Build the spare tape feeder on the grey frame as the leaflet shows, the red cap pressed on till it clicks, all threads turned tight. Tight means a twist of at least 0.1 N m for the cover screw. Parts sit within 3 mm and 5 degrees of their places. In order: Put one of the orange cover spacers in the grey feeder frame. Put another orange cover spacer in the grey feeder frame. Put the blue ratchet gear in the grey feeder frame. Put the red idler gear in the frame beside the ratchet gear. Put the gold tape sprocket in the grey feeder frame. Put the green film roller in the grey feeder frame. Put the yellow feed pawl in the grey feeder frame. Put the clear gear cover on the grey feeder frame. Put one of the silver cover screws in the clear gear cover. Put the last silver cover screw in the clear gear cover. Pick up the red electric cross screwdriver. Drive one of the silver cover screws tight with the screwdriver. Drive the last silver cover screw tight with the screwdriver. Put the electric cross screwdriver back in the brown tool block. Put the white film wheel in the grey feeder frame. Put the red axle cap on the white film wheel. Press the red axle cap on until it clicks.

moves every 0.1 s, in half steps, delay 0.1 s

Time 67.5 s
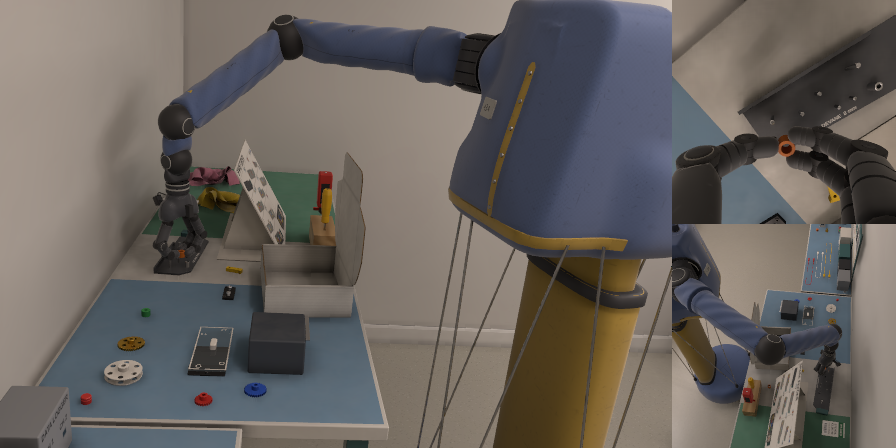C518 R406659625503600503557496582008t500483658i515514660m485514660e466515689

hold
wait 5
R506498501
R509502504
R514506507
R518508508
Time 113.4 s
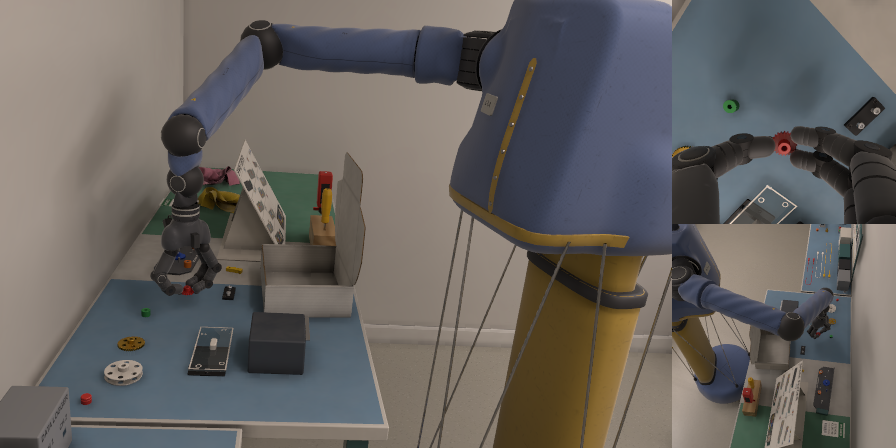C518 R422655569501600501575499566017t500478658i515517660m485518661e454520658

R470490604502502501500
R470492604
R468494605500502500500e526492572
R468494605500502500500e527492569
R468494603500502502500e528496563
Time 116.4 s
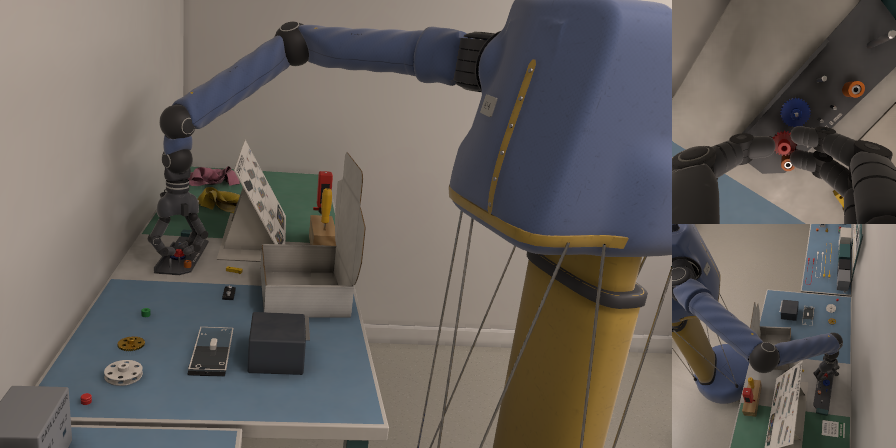C518 R402661634500600501578499563017t500478658i515517660m485518661e471519696

R502508501
R504504501
R504502499e499502494
Re497500495
R503498497
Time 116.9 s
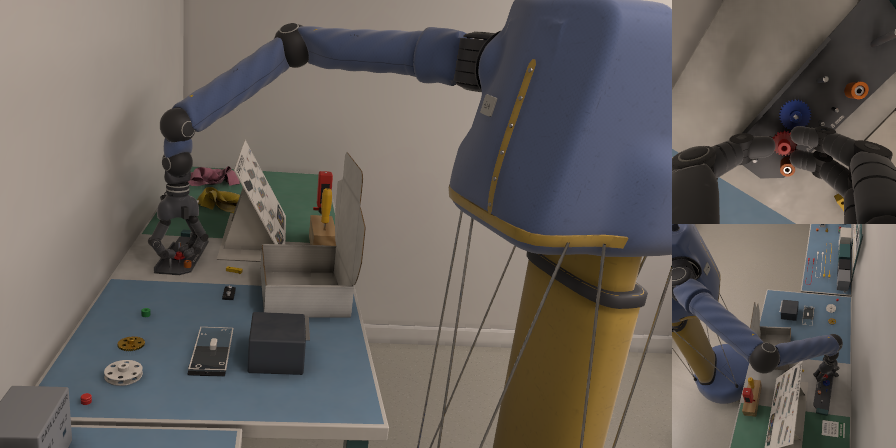C518 R402663635500600500578499562017t500478658i515517660m485518661e470519696

R506500499
R500492500t500504499i500497499m500497499
Ri500496498
Rm500497499
Rt500504498
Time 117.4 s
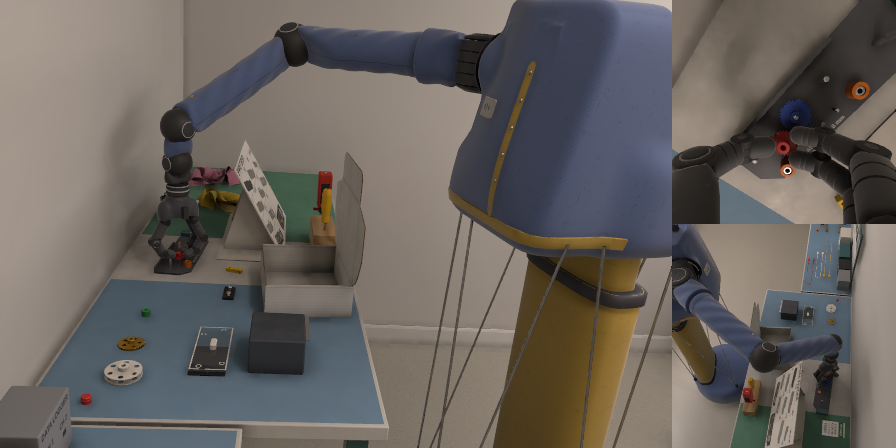C518 R402663635500600500578500563014t500479659i515516660m485517660e470520696

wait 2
R503498497
hold
R503498497
R504498499
R506498499
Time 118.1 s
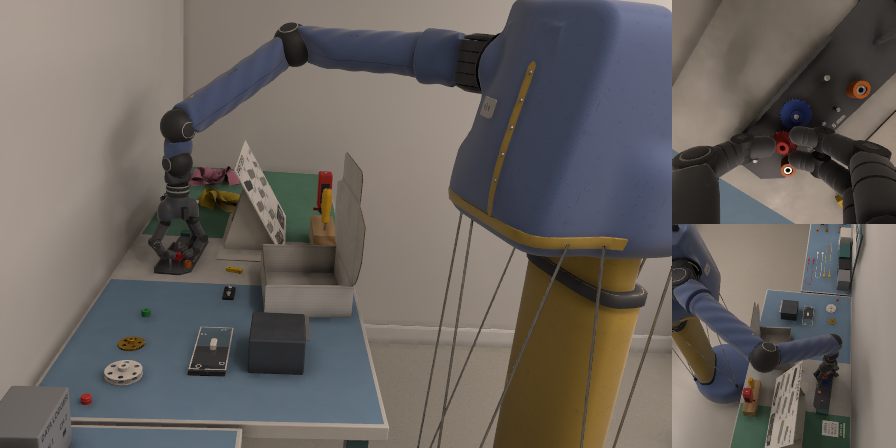C518 R402663634500600500578499563014t500479659i515516659m485516660e470520696

hold
R504496501
R502496501
hold
R500498500
hold
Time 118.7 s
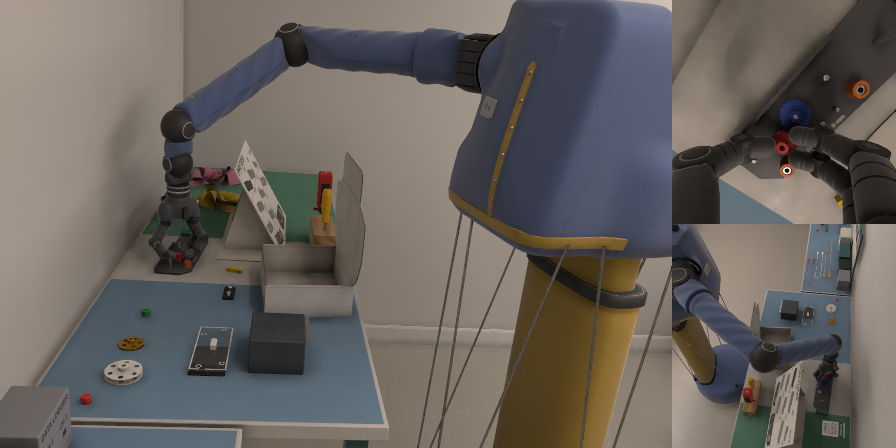C518 R402664635500600500578499563014t500479659i515515659m485516660e470520696

R500498498t500505497i500498500m500498500
hold
R501498498
R503498497
hold
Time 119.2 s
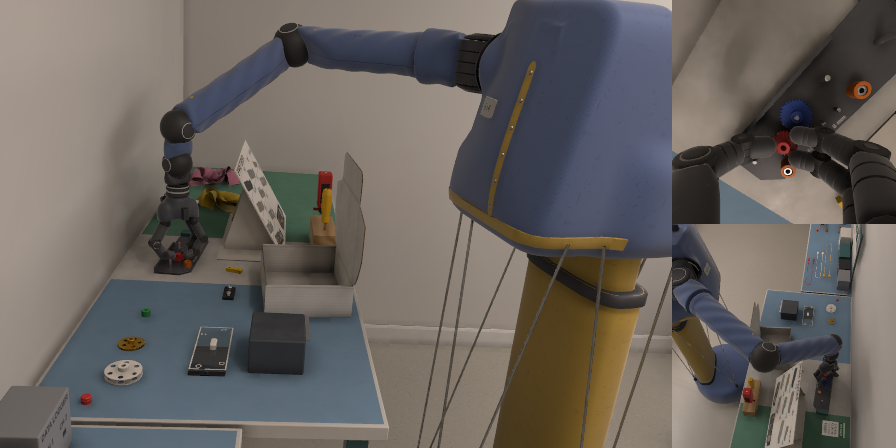C518 R402664635500600501578499562014t500479659i515516660m485517661e470520696

R504496499498500500500
hold
hold
hold
R502498500
R502500500
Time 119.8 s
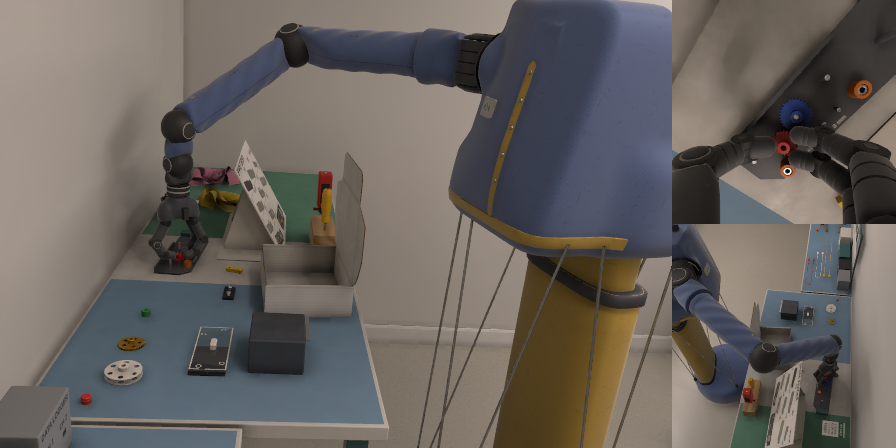C518 R402664635500600500578500562014t500479659i515516660m485517661e470520696

R502504500
R504506499
R504504499
R502502500
hold
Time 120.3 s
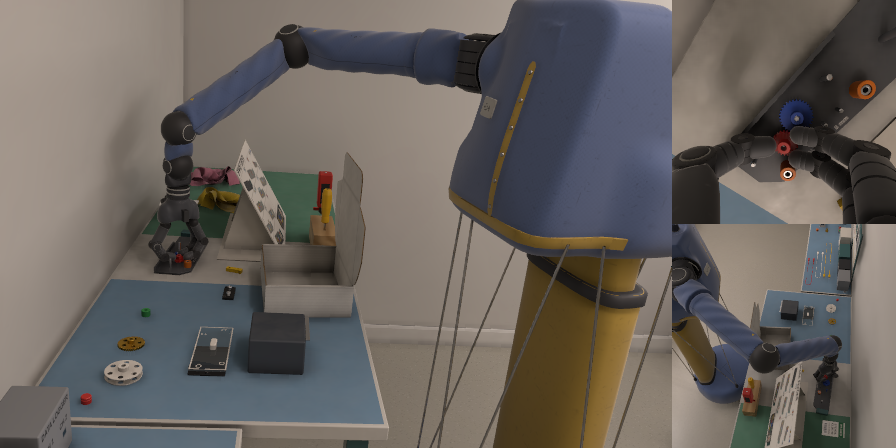C518 R402665635500600500578500562014t500480659i515516660m485517661e470521696

hold
hold
Rt500504498m500498499
Rt500501500i500499500m500499500
Rt500499500i500501500m500501500
Rt500498500i500502500m500502500
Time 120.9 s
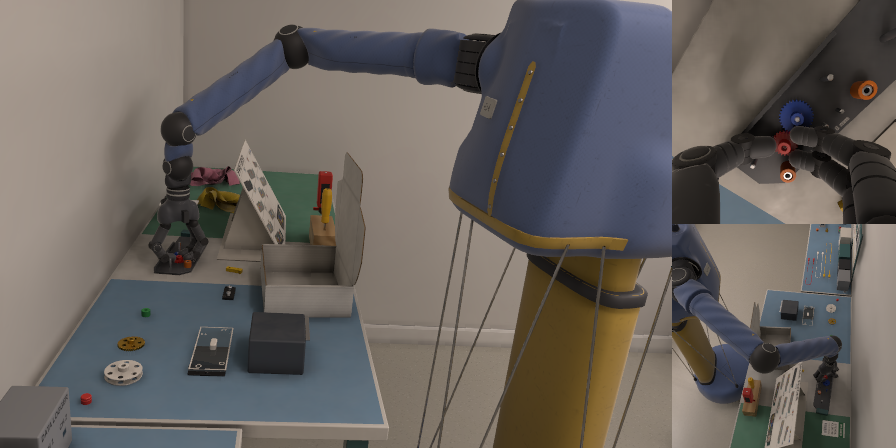C518 R402666635500600500578500562015t500479659i515516661m485517661e470521696

Rt500496500i500504500m500504500
Rt500496500i500504500m500504500
Ri500504500
Rt500498500
R503496497i500501500
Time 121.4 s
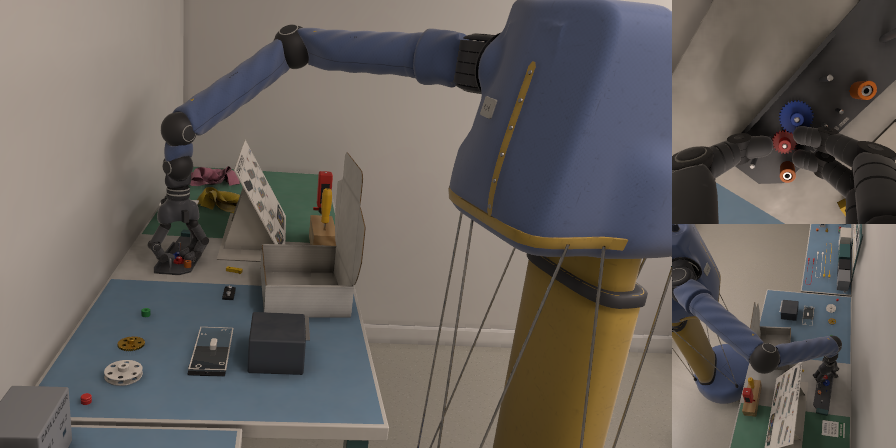C518 R402666635500600500578500562023t500475659i515521660m485522661e470521696

R503490497
R502480500t500495500i500504500m500505499
R502466500t500489500i500513500m500512499
R502454493500502502500t500490501m500512499
R502452475501506506500
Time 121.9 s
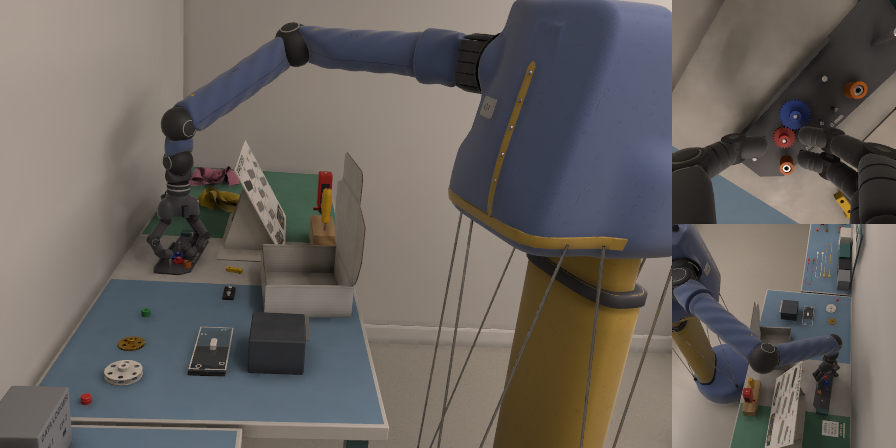C518 R402661635500600500578500562038t500468659i515529661m485529661e471520697

R505456452500512510500
R508468422499520515500
R506476400497526521500t500500499
R507484385494528524500
R509488387492528525500e476508463
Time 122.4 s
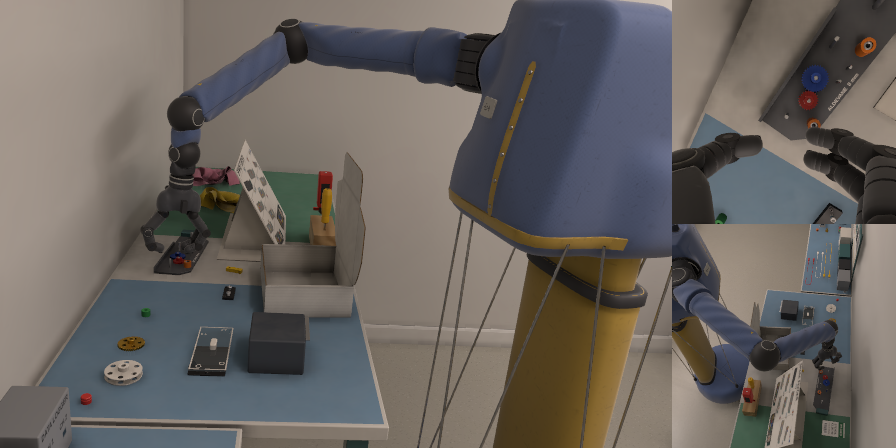C518 R402652614484599499587514546048t500464659i515534661m485535660e469518694

R509492385487528524500e474510461
R506494383485526522500e475520459
R509500385482526519500e477528456
R507498385483526514500
R505500386486526501500
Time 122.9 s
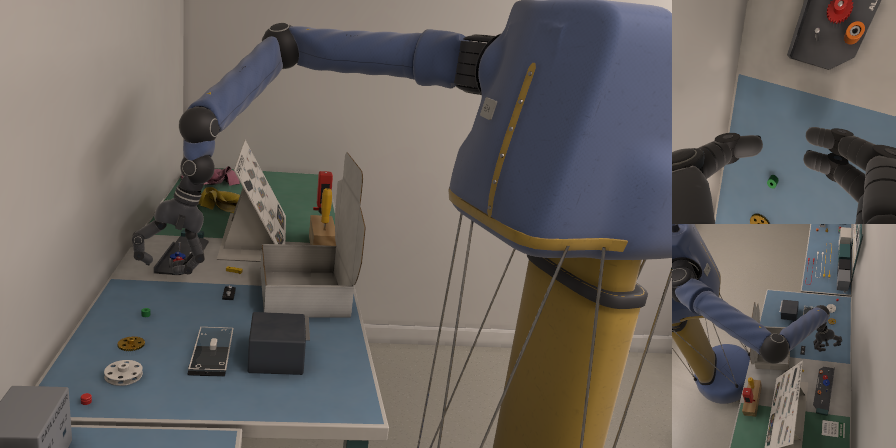C518 R403652587467594494592533523048t500464659i515534661m485535660e464521684

R504500382487526489500
R504502384490524478500e464522396
R502502384494524475500e463518382
R502502384498526474500e466518372
R505508386501528471500e471528359
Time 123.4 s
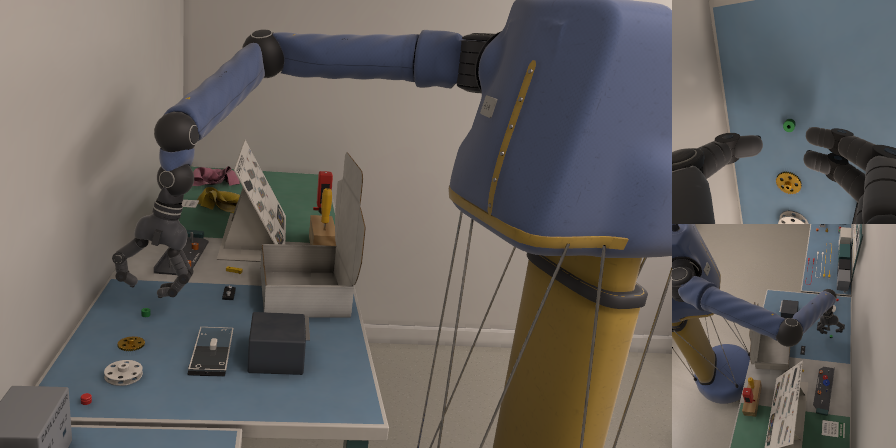C518 R403654553482598493598518496048t500464659i515534661m485535660e452528652

R502504382503528472500
R504514390506526476500
R504518406507520480500
R504520431507516486500
R503516462502510493500
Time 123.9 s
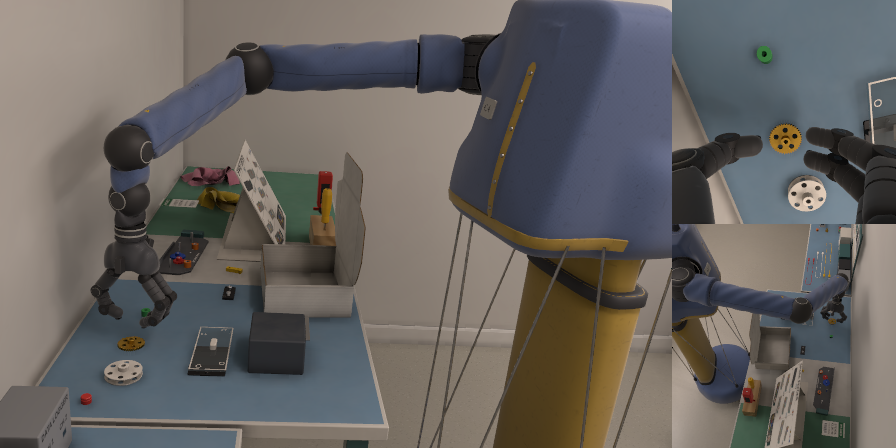C518 R403658528503600499597497475048t500464659i515534661m485535660e450534617

R503512487
R502504500500500500500
hold
hold
hold
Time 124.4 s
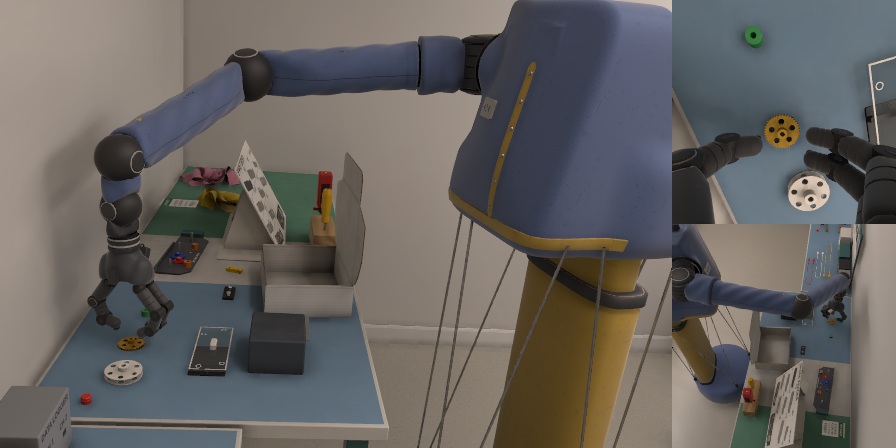C518 R403660526504600499596496474048t500464659i515534661m485535660e450536614

R502502500
R500510502
R501518504
R501524504
R500524502
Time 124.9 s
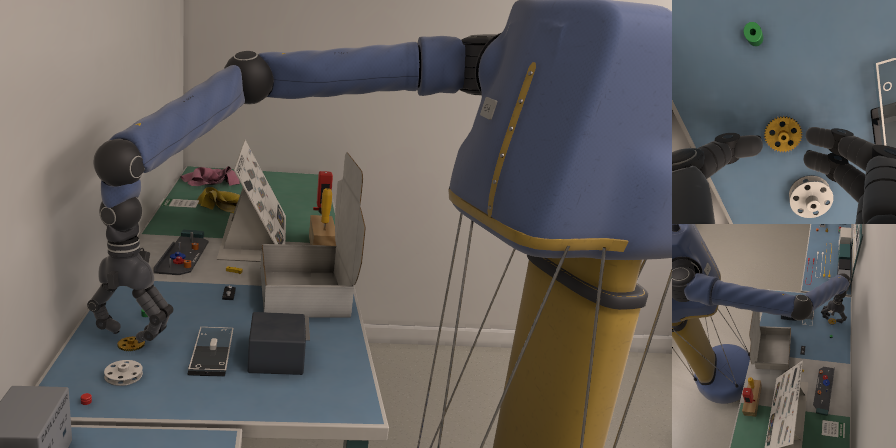C518 R403663526504600499596496474048t500464659i515534661m485535660e450537614

R502524500
R504518499
R504512499
hold
hold
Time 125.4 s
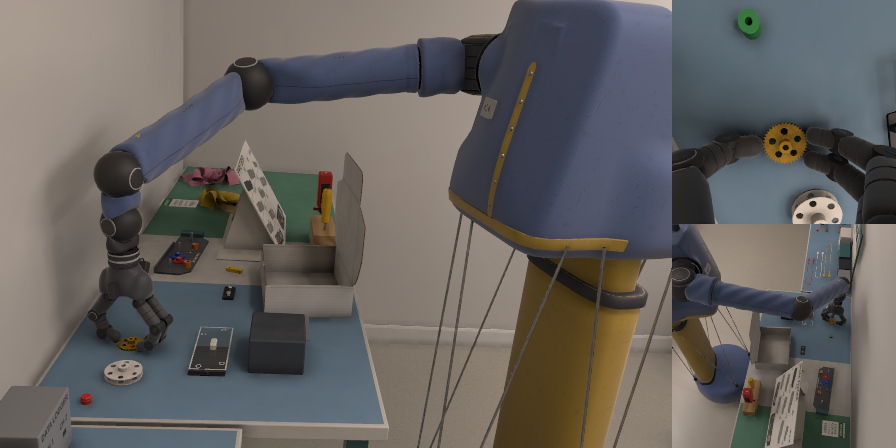C518 R403668527504600499596496474048t500464658i515534661m485535660e451541613

Rt500500501
Rt500504501i500496500m500495500
hold
Ri500495500m500495500
Rt500506501i500495500m500495500
Ri500495500m500499500
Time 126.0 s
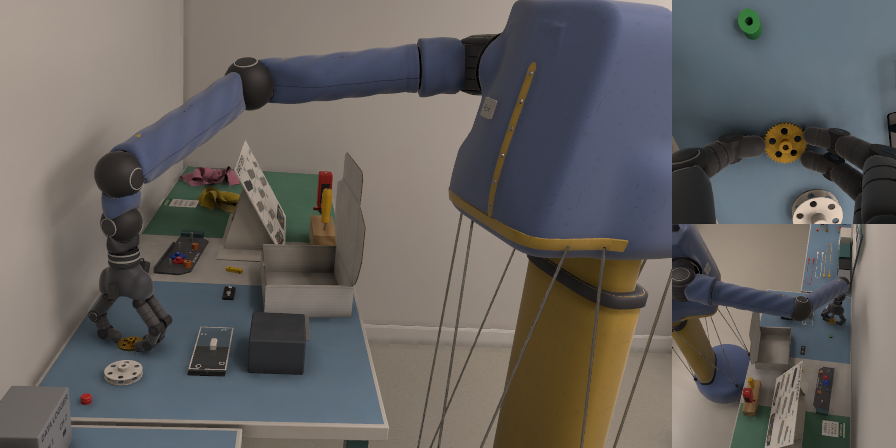C518 R403668527503600499596497474040t500467658i515530660m485530660e451541613

Rt500501500i500499499m500499499
Rt500502498i500497497m500497498
hold
Rt500503499i500496498
Rt500504499i500496499m500496499
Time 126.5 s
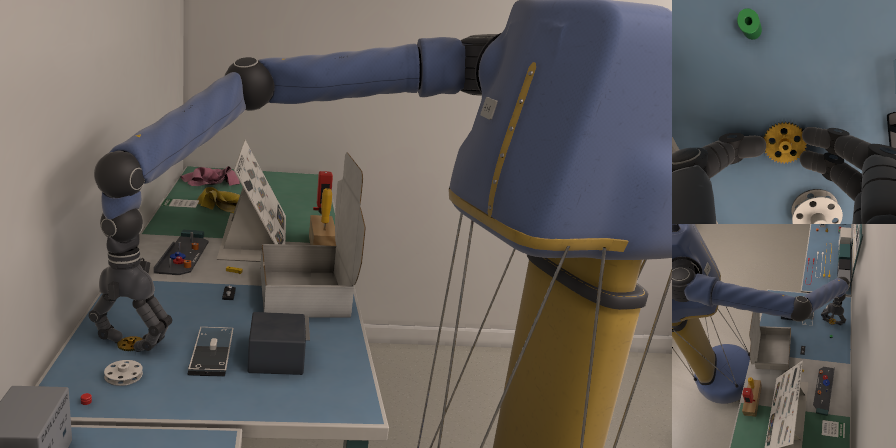C518 R403668527503600499596497474040t500468658i515530660m485530660e451541613

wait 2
R502494500
R502486500
R501476506500502500500
R500466518500506500500
R501464547502514501500
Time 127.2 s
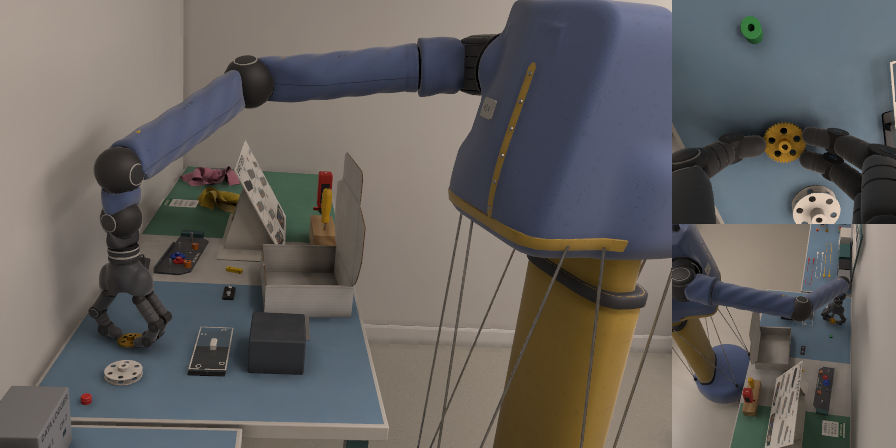C518 R403665528503600499596496473039t500468658i515530660m485530660e451540614

R498464577502524501500e496476567
R497470596502528501500e499460581
R495472606500532500500e498462585
R499478612502532500500
R497482612502532500500
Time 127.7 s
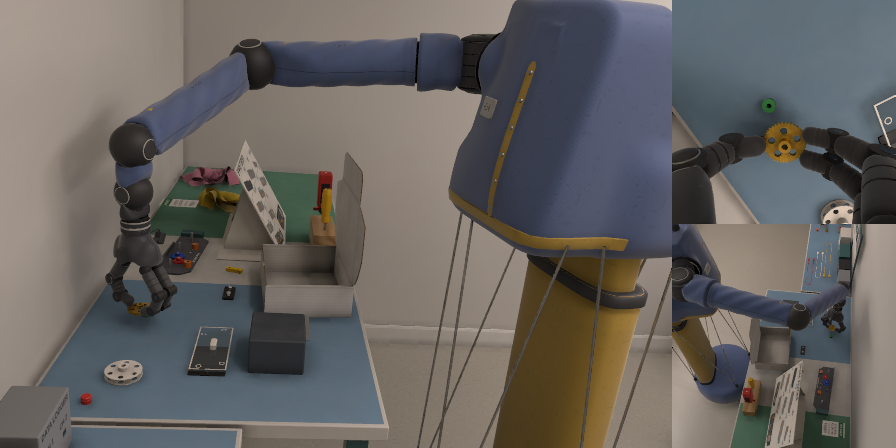C518 R402658550502600500587498451039t500468658i515530660m485530660e450531633

R496482610502534501500
R497486614502534501500
R499486614502532501500e522496589
R497488612502532500500e524492583
R497488612502534500500
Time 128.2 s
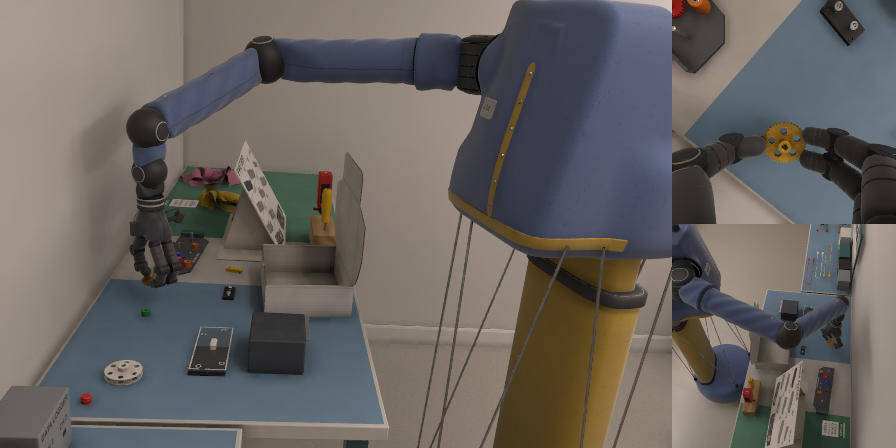C518 R401655580501600500569500428039t500468658i515530660m485530660e455530660

R497490612502534501500
R497490614502532501500
R497492614500532502500
R496498608500532502500e534504570
R498502599502530501500e528502555
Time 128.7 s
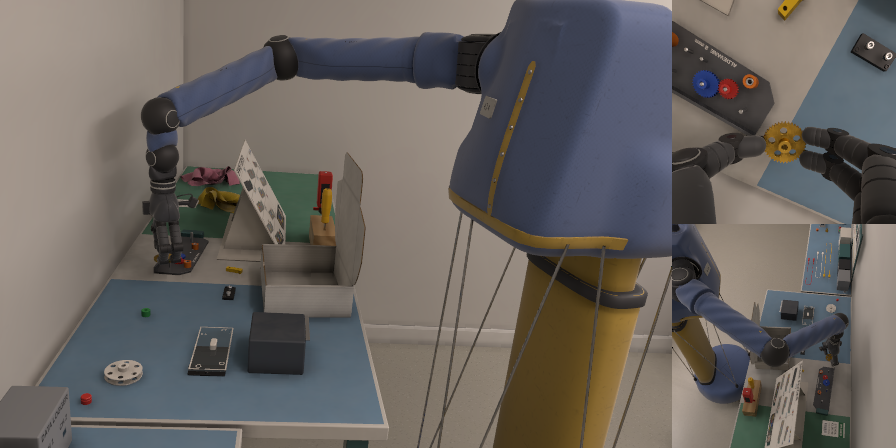C518 R400654610500600501544501410039t500468658i515530660m485530660e464529683

R497508573502522501500e522508538
R499514548502514501500e513512521
R501516522e506512507
R501510506500502500500e502508500
hold
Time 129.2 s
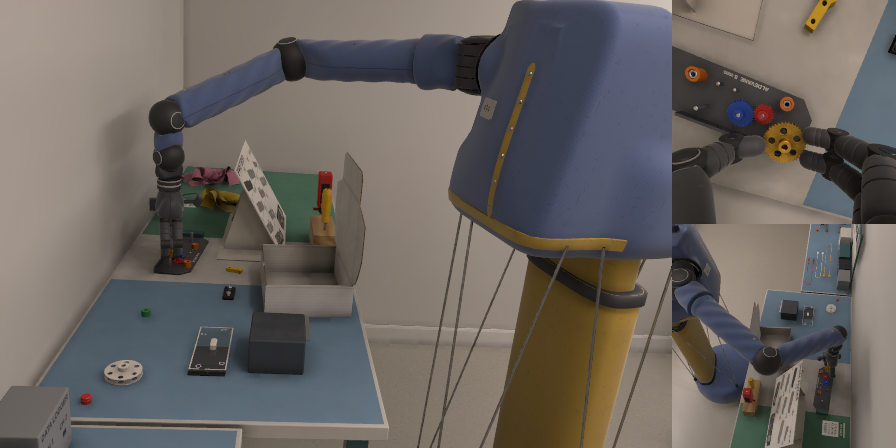C518 R399657625500600502530502405039t500468658i515530660m485530660e469530694

R504498499
hold
hold
hold
hold
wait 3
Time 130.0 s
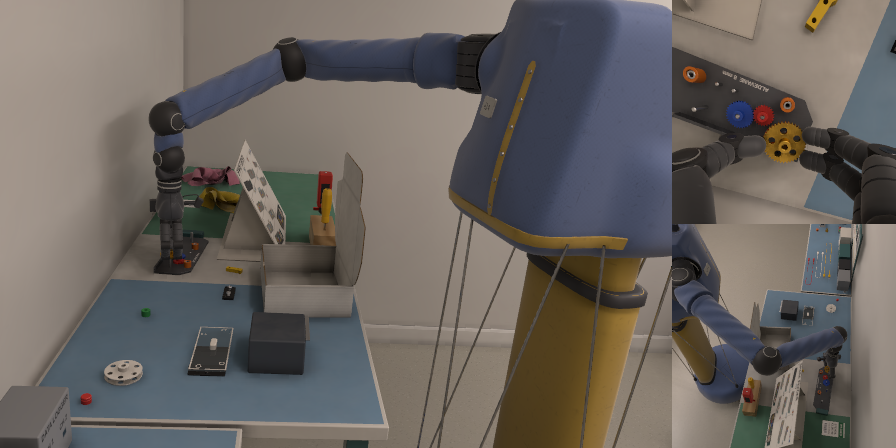C518 R399658625500600501530501405039t500468658i515530660m485530660e469530694

hold
R501500498
R501504498
R502506500
R502506500
hold
R501500498
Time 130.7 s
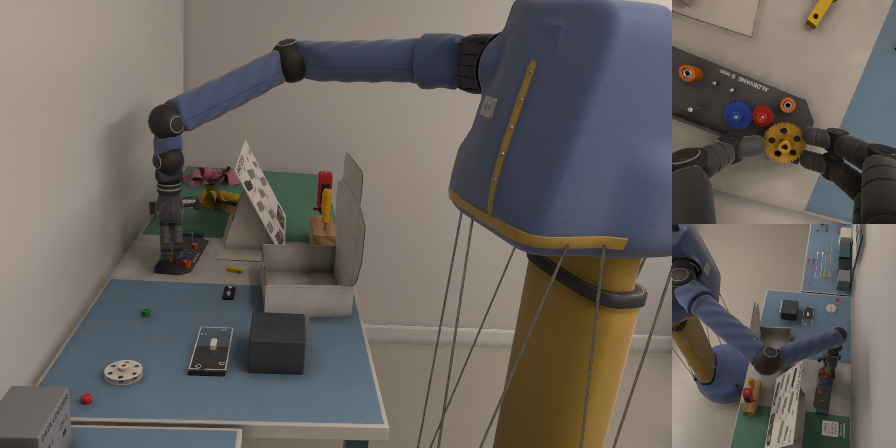C518 R399660625500600501530501405039t500468658i515530660m485530660e469531693

hold
R501498498
R502498500
R502500500
hold
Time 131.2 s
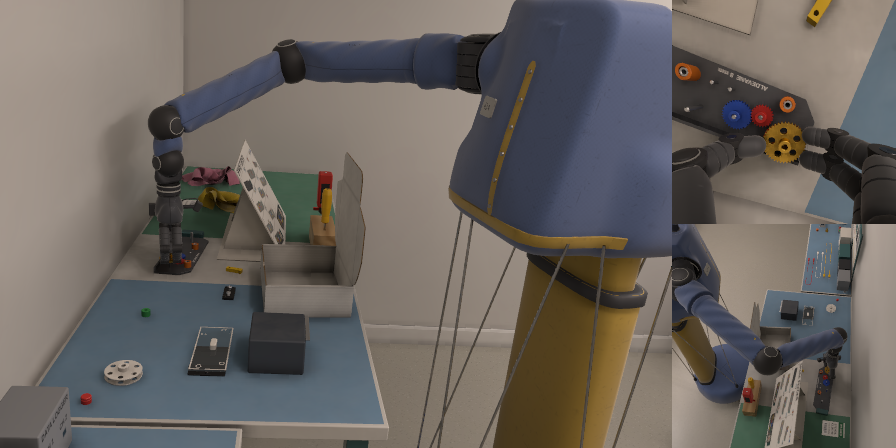C518 R398661625500600501530501405039t500468658i515530660m485530660e469532693

R503498497
R503502497
R501504498
R501506498
R502496500
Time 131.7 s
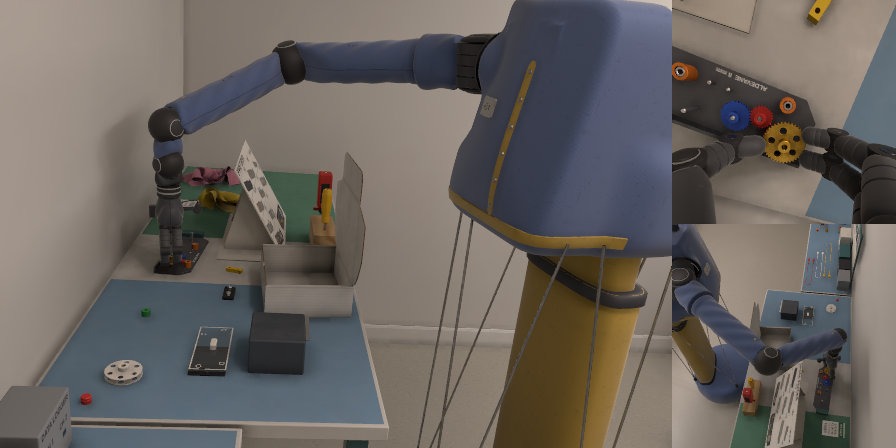C518 R398662625500600501530501405039t500467658i515529660m485529660e469532692

hold
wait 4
R503496497
R503498497
R501502498
R501506498
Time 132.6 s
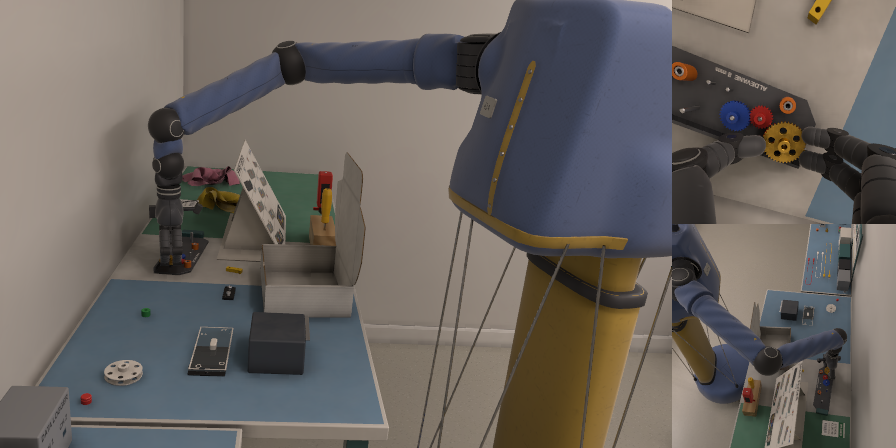C518 R398662625500600501530501405039t500467658i515529660m485529660e469532693

R504508499
R504508499
R504506499
R504506499
R504506499
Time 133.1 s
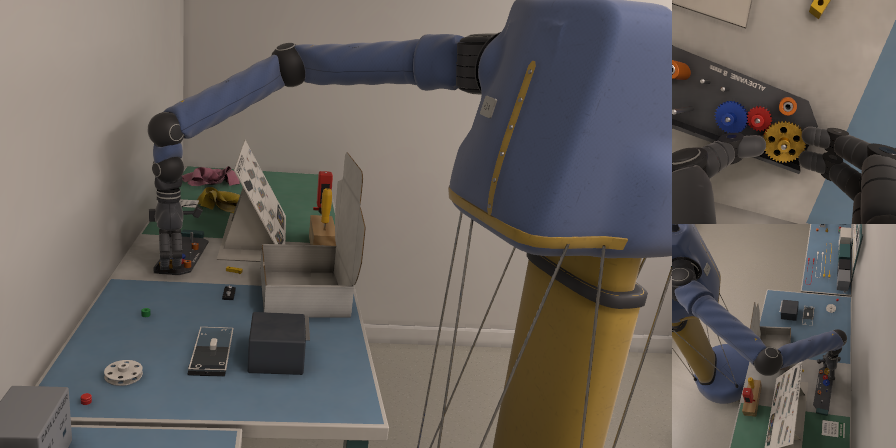C518 R398665625500600501530501405039t500467658i515530660m485529660e469534692

R503504497
hold
hold
Rt500505498i500498500m500498500
Rt500502499i500499500m500499500
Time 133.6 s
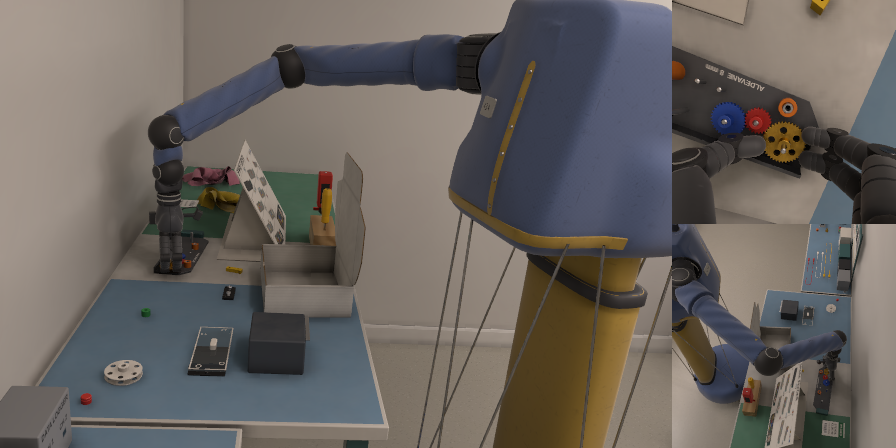C518 R398666625500600501530501405039t500467659i515529660m485529660e469535692

Rt500499500i500501500m500501500
Rt500498500i500502500m500502500
Rt500497500i500503500m500503500
R502498500t500498500i500503500m500503500
hold
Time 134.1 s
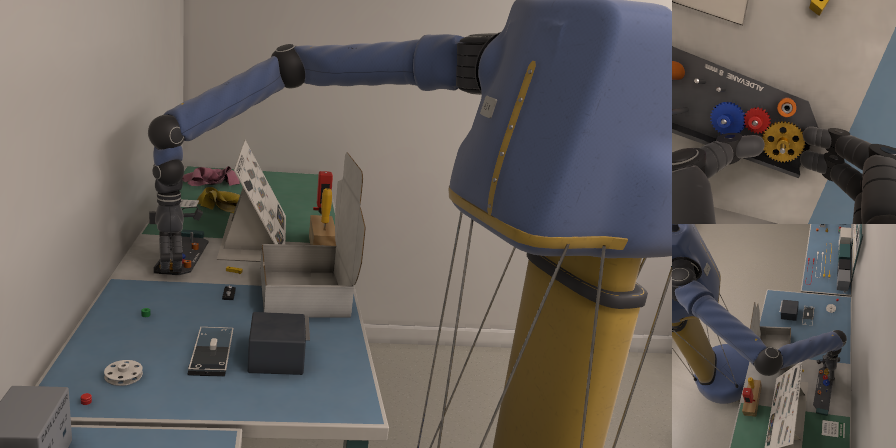C518 R399666625500600501530501405044t500465659i515532660m485531660e469535692

R502492500
R502484500i500499500m500499500
R501474498t500508500i500490500m500490500
R503462497t500511500i500489500m500489500
R505456488501500504500t500506500i500494500m500495500
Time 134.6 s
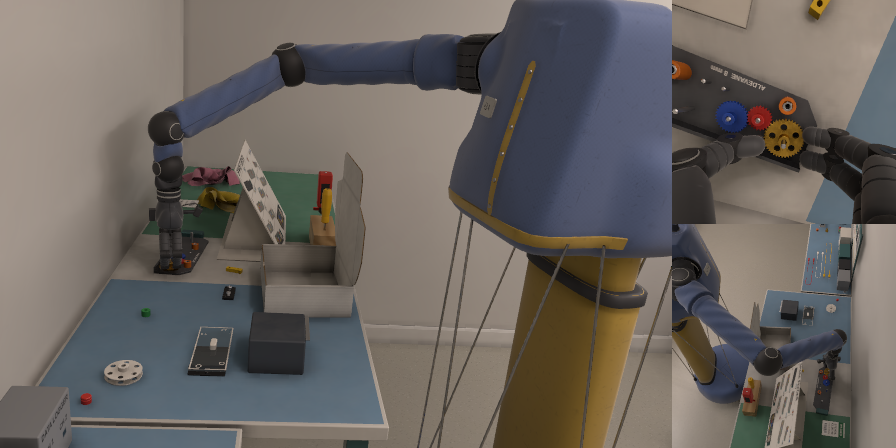C518 R398662625500600501530501405032t500471659i515526661m485525660e469533693

R505454472500500508500t500503500i500496500m500496500
R507462445498502517500t500501500
R507472420496502526500t500502500e500498500
R511484403494502532500t500499500e496504493
R511490394492500533500t500501499i500498499m500498499
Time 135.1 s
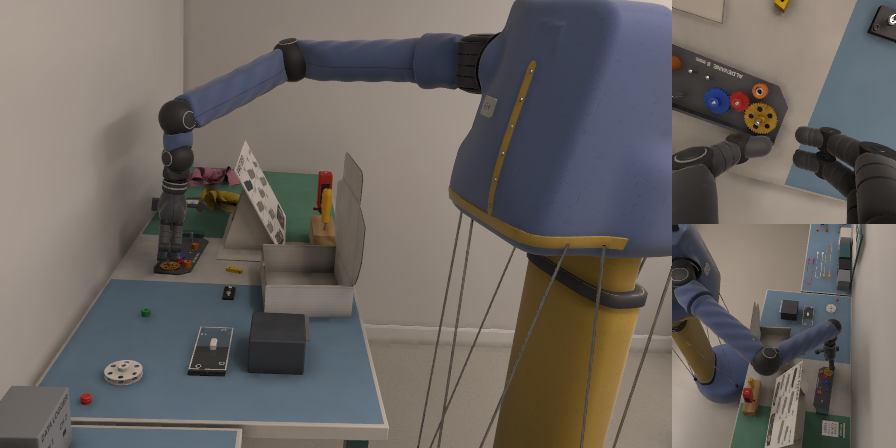C518 R399654609482598499528504404024t500474659i515522661m485521660e469530693

R510496390492500525500t500500499i500500499m500500499
R508498389491502515500t500503500m500501500
R506498389493502498500i500501500e463512427
R506502391497502480500
R506504391499500469500
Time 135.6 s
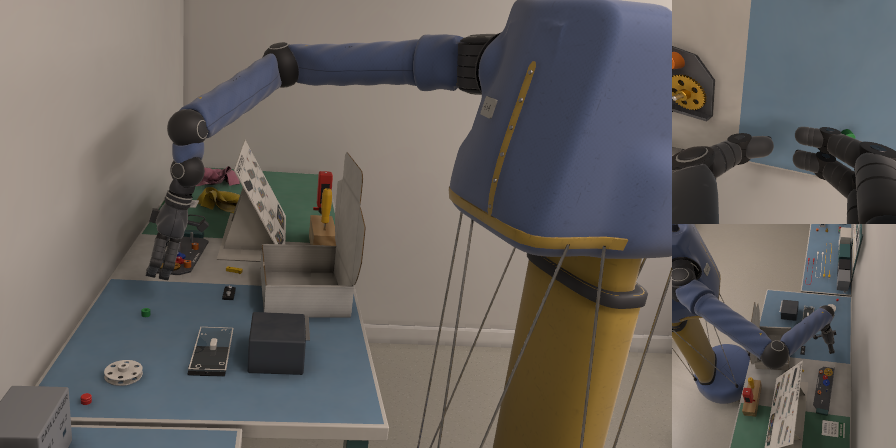C518 R400654584474596494527502404022t500477658i515522660m485522660e464534683

R509508395502502467500
R510512409503502470500
R509516428504502476500e474516393
R506516457502500485500e484512428
R503510481
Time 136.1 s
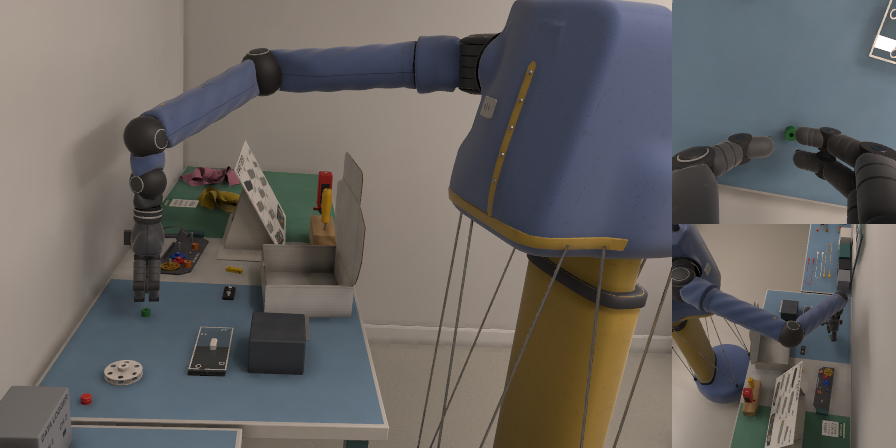C518 R402658560500600497525497403022t500477658i515522660m485522660e453537650

R503506497
R504500499500500500500
hold
hold
R501498498
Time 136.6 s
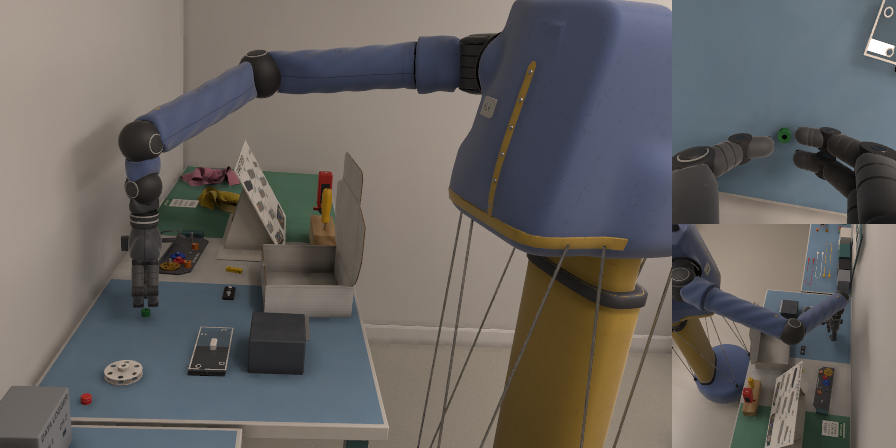C518 R402660559501600497526496403022t500477658i515522660m485522660e453538649

R502502500
R502510500
R500518500
R500524500
R500524500
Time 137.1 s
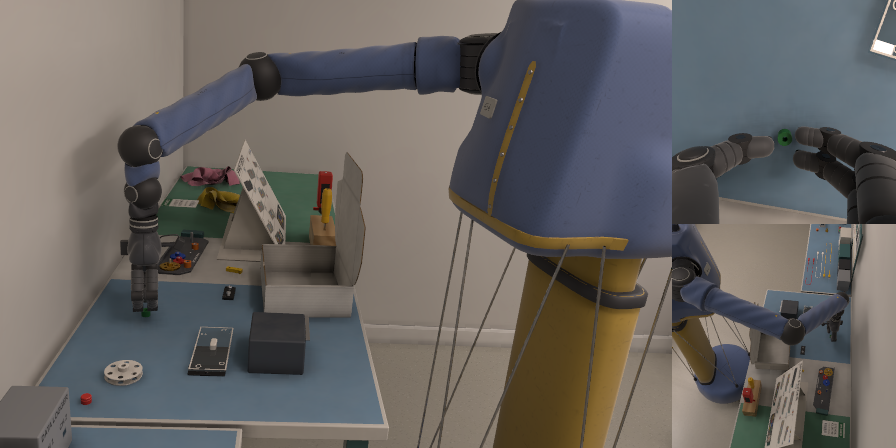C518 R401664560501600497526496403022t500477658i515522660m485522660e453540648

R502524500
R504518499
R504512499
hold
hold
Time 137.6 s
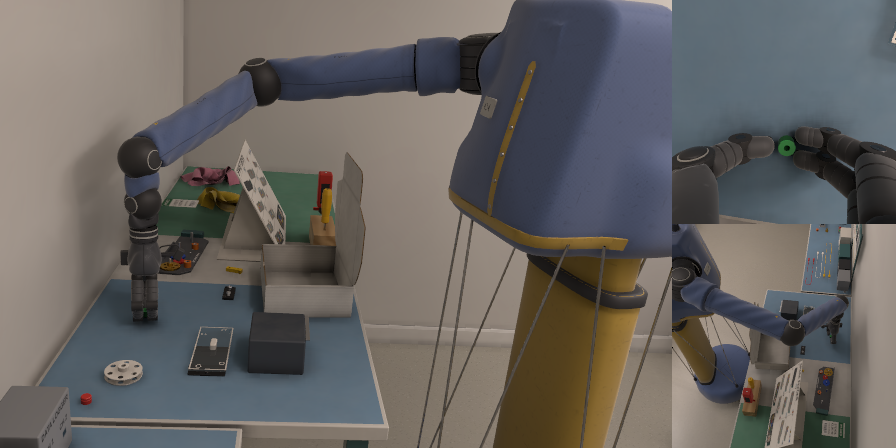C518 R401668560501600497526497403022t500477658i515522660m485522660e453543647

Rt500503500i500496500m500496500
Rt500504500m500495500
Ri500495500m500495500
Rt500503501i500495501m500495500
Rt500503501i500495500m500495500
Ri500495500m500495500
